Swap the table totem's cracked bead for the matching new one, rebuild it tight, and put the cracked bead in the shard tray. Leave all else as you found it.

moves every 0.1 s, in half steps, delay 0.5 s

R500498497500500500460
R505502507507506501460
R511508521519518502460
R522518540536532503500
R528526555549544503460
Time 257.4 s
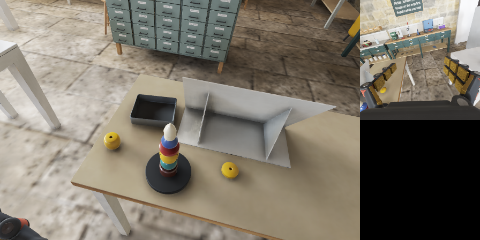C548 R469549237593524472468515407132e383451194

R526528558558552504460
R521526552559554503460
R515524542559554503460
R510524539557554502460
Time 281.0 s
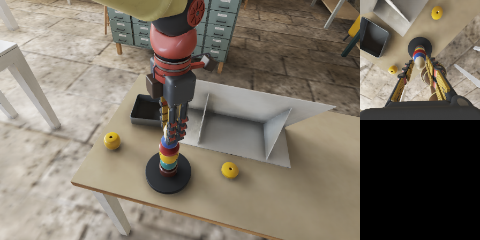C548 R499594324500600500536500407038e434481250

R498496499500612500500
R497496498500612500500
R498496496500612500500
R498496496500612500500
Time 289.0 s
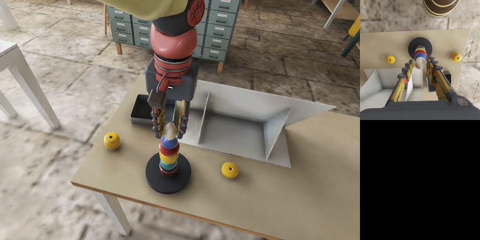C548 R499593323500600500409500543038e434480251

R495496496500612500500
R494496498500610500500
R497496498501610498500
R498496499501612498500
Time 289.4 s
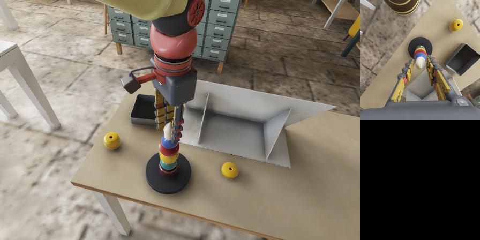C548 R499594323500600500467500594038e434480250

R497496498500612500500
R497496498500612500500
R498496499501610498500
R498496499501610498500
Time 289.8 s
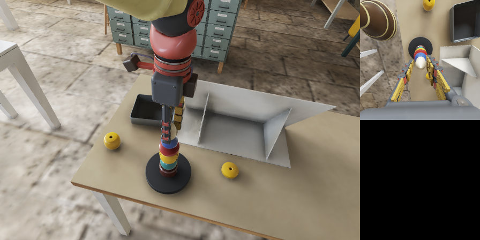C548 R499593323500600500544500590038e434480251

R497494498502612501500
R497496498502606501486
R498496499500574500500
R497496500500538500500
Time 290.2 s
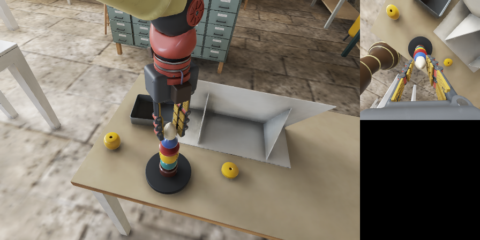C548 R499594323500600500595500532038e434480251

R497494500501500498500
R497496498501470498500
R498496496500434500500
R498494496500406500500
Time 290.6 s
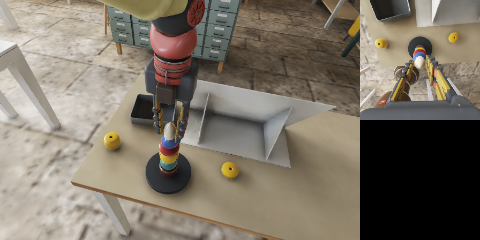C548 R499593323500600500594501467038e434480250

R497494495498390499494
R497494495500386500500
R497494495500388500500
R497494495500388500500
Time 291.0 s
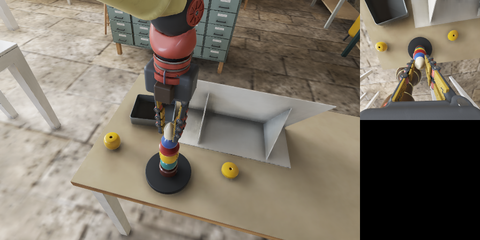C548 R499593323500600500598500480029e434480251

R497492495500388500500
R497492495500388500500
R497492495498388499500
R497492495498388499500
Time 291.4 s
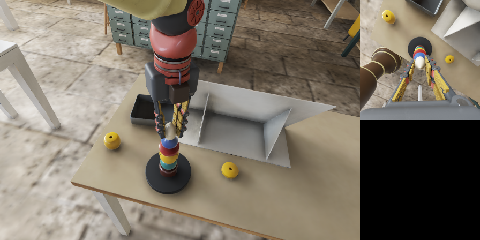C548 R499593323500600500588500547029e434480250

R498492496500388500500
R499492494499388502500
R499490494497388500500
R499490494498388499500
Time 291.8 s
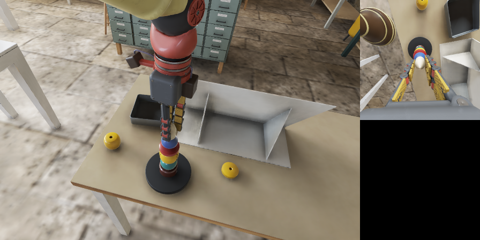C548 R499593323500600500518500598029e434479250

R499490494500388500500
R499490494498388499500
R498490496498388499500
R498490496498388499500
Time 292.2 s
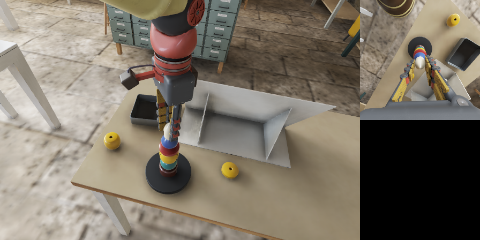C548 R499593324500600500442500582029e434479250

R498490496498388499500
R498490496498386499500
R498490496500386500500
R498490496500388500500
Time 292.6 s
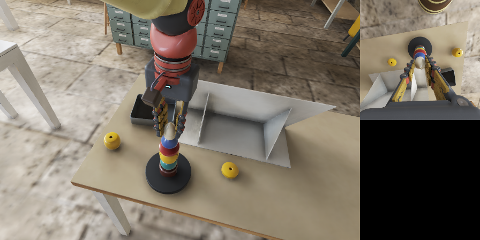C548 R499593324500600500403500525029e434479250

R500490497498388499500
R498490496498388499500
R498492496500388500500
R498496499500388500500
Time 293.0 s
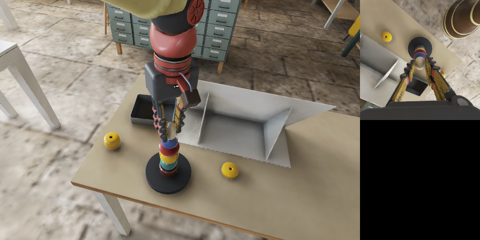C548 R499593324500600500420500439029e434479250

R498498499500388500500
R497496498500396500500
R497496498500432500500
hold
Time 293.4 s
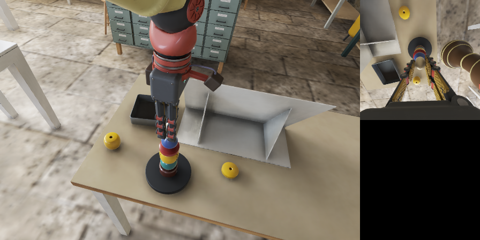C548 R499592323500600500488500401029e434479250

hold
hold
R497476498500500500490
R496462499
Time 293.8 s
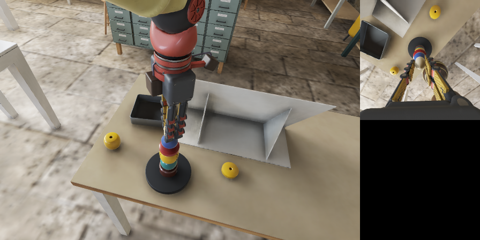C548 R499592323500600500550500414029e434479251

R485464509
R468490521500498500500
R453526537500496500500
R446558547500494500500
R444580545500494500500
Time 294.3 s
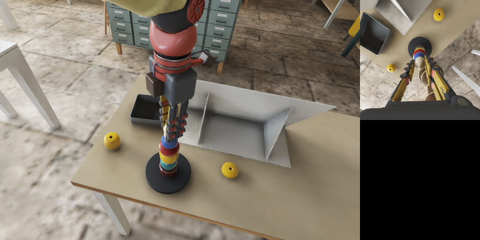C548 R499590324500600500555500416029e433478250

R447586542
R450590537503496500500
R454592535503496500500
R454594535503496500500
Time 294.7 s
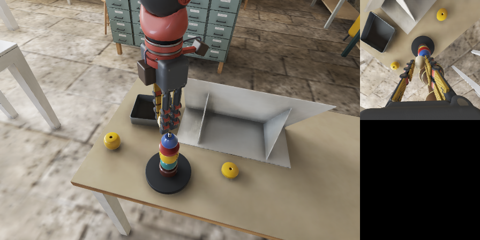C548 R492591329500600500556500417031e431480255

R456592537501496498500
R459594534501496498500
R463592527503496500500
R474578517
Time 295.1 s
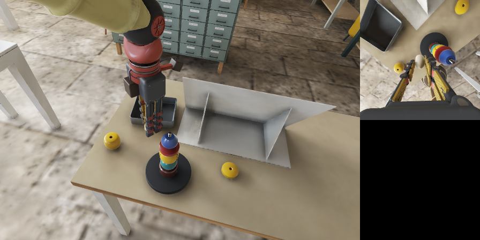C548 R483608338500600499559500419030e430487261

R487558507503498500500
R494536501
R498520499
hold
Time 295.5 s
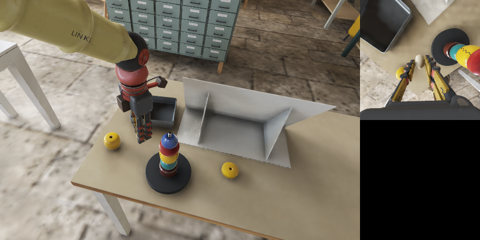C548 R473631346500600499561499421029e429501272

R495516496
hold
hold
R493502492494500508500
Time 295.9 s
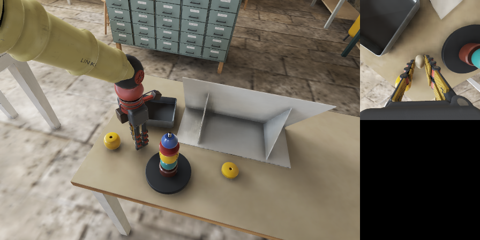C548 R471641348500600500562500422029e429506275

R497492495488500516500
R501484498485500516500
R504480501489500514500
R501488498494500508500
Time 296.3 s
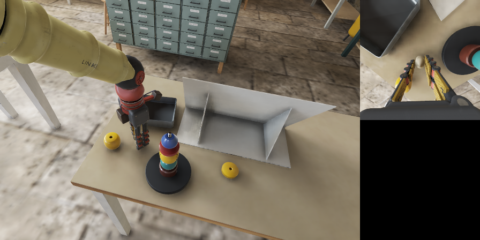C548 R472641349501600501562500422029e429507275

R501498496
R498502496
hold
hold
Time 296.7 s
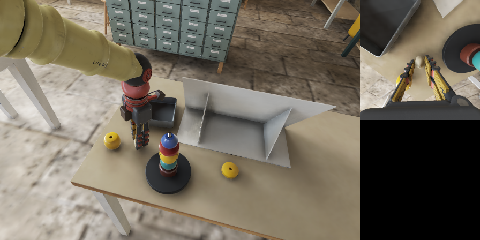C548 R472640349492599493562500422029e432512278

hold
R498496499500500500516
hold
hold
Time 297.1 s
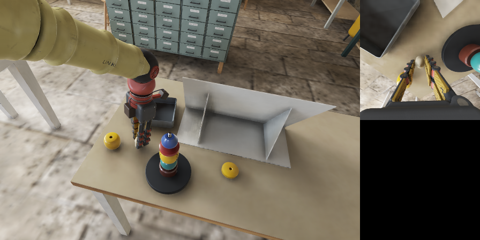C548 R472640349489599491562500422029e433513278

hold
hold
hold
hold
hold
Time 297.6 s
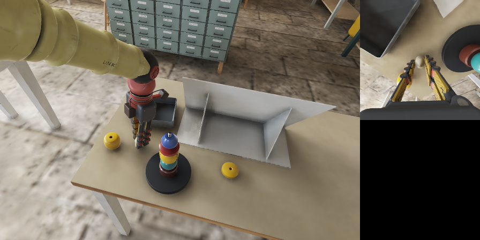C548 R472640349489599491562500422031e433514278

R498486496
R498468496
R498448496501500498519
R497436490504502495500
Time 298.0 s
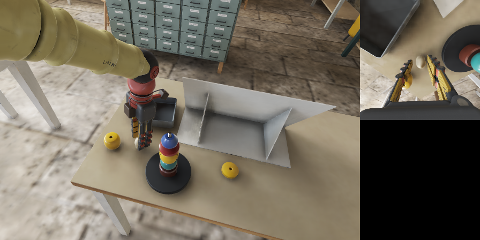C548 R472640349489599491562500422046e433514278

R498428476508504486500
R500422454514506478500
R502416438518508474500
R504418430517508472500
R511422435518508471500
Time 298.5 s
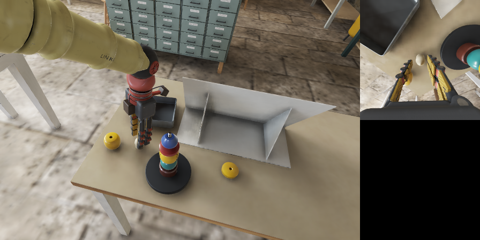C548 R472634349490599492562500422045e432507276

R517428442518510471500
R529426449519510469500
R539426457517510468500
R550424463519510469500
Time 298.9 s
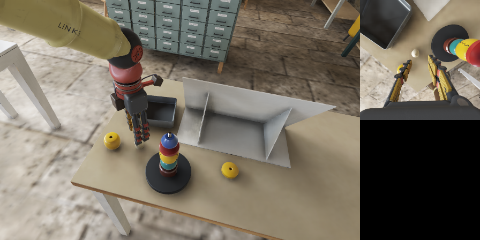C548 R473618340505600503558499419057e423484261

R559424467518510471500
R563432471517510472500
R558450477516510470500e488494470
R541478486514508475500
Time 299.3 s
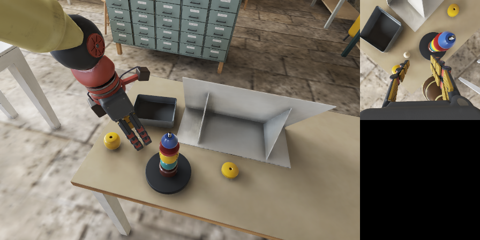C548 R478603328527595515552499415064e414470244

R522508497
R512518501
R504512501
hold
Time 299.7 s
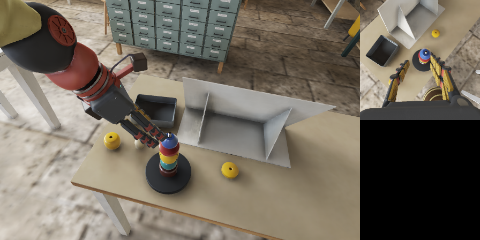C548 R488590322544586524547500412064e411466235

hold
hold
hold
R503510500
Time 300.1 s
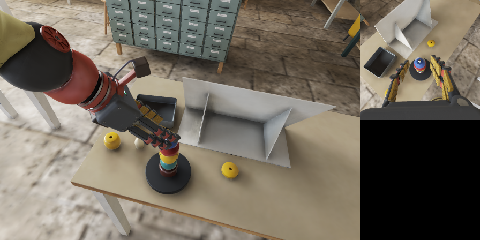C548 R494591321554580527544500410064e411469234

R506526502
R508542503
R508544506501500498493
R506538502
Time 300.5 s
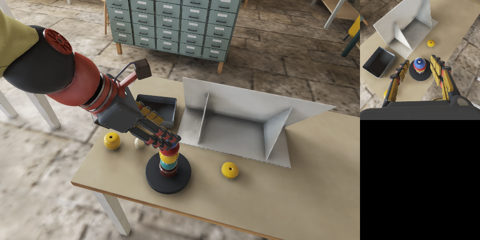C548 R494591321554580527544500410064e411469234

R504524501
R501510498
hold
R497496498
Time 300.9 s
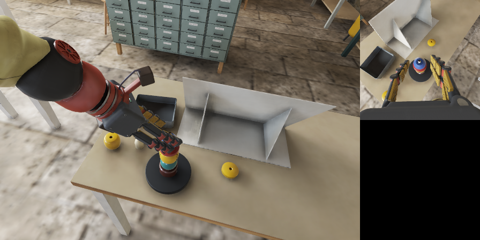C548 R496597322554580527544500410064e413474237

hold
hold
hold
R498496499500500500475
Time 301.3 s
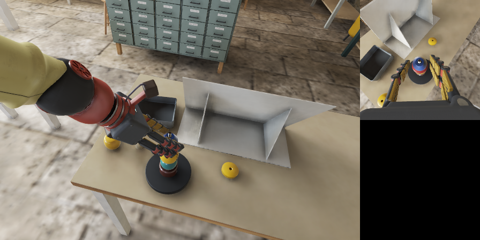C548 R497603322555579527544500410057e414477239

hold
hold
hold
hold
hold
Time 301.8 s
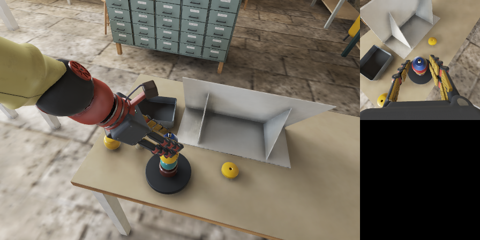C548 R497603322555579527544500410057e414477239

hold
hold
hold
hold
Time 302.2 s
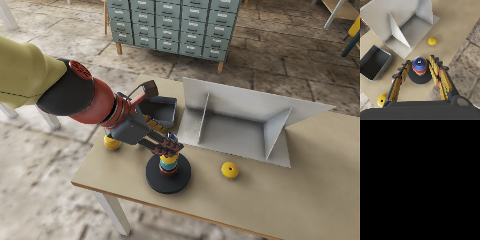C548 R497603323555579527544500410051e414477239

R497486498
R497468498
R498444496
R498426496
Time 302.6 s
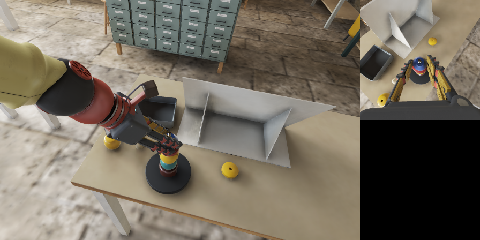C548 R497603323555579527544500410042e414477239

R502420494
R511428493
R528452487500504500500
R549486480500508500500
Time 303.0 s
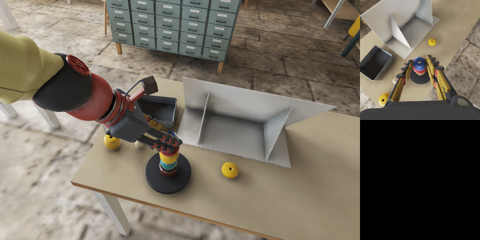C548 R497597323555579527544500410042e413473237

R566522471498512499500
R576550468498512499500
R577564466501510498500
R574570467501510498500
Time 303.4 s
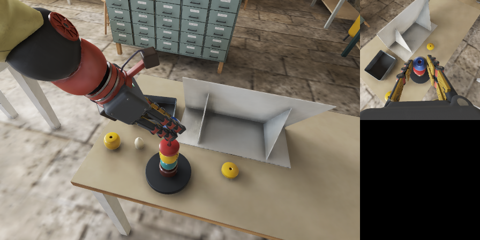C548 R500584321555579527543501410042e412465234

R570572466501510498500
R570574466501510498500
R571576467501510498500
R573574468500512497500
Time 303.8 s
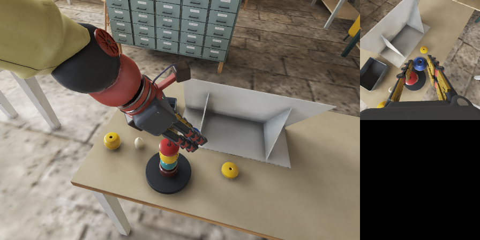C548 R515593315556580522536500407042e421472237

R573574468500512497500
R571576467501512498500
R567576469501510498500
R562578472501510498500
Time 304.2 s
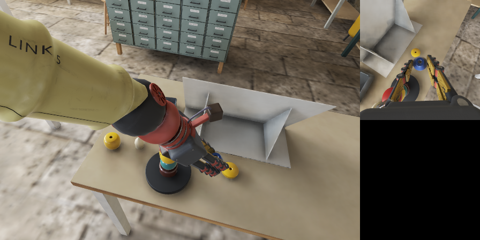C548 R530609308557580518530500404042e433483241

R547574479500508497500
R528562487
R511544493
R500526497
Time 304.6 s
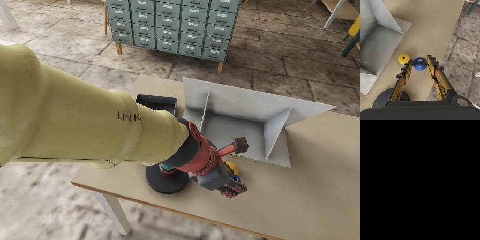C548 R545626302558580513522500402042e444498244

R497512498
R498502499501500498500
R497498498
hold
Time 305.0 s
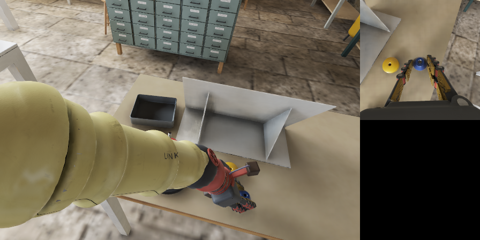C548 R553640299559580510518499402042e451510245

hold
hold
R498496499500500500515
hold
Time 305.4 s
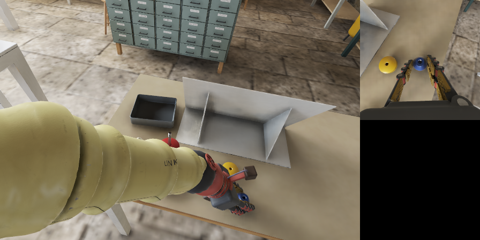C548 R553642299560579511518500402042e451513245

hold
hold
hold
hold
hold
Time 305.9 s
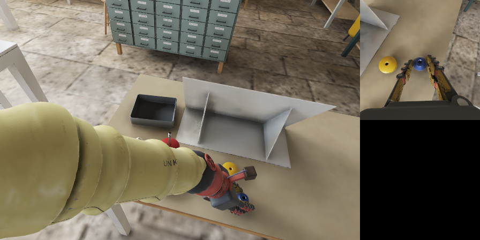C548 R553642299560579511518500402042e451513245

hold
R497494498
R492476497
R488456496500500500519
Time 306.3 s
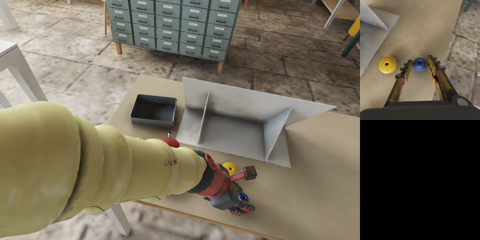C548 R553642299560579511518500402054e451513245

R481438498e484460495
R474436505500498503500
R457434525498494506500
R443432550495490509500
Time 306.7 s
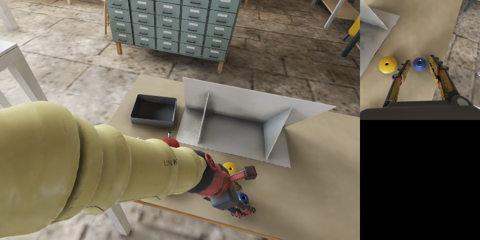C548 R552641299560579511518500402057e450512245

R432436564496488512500
R427438567496488512500
R420438560496488512500
R415436553495486513500
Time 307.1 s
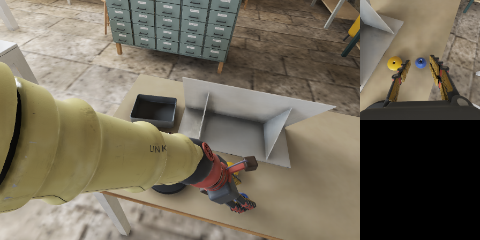C548 R547629301558580512520500402064e446501244

R409438538496484515500
R407438529496486515500
R401440516497488513500
R399442510496488512500
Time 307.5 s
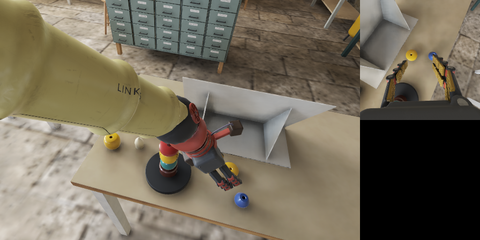C548 R533616314552585514528499404076e440488248

R405454504495486513500
R418468504495486513500
R446496504
R473520502
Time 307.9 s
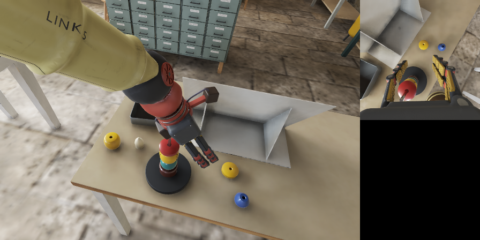C548 R515604321543589516537499407076e430476247

R491522498500498503500
hold
hold
hold
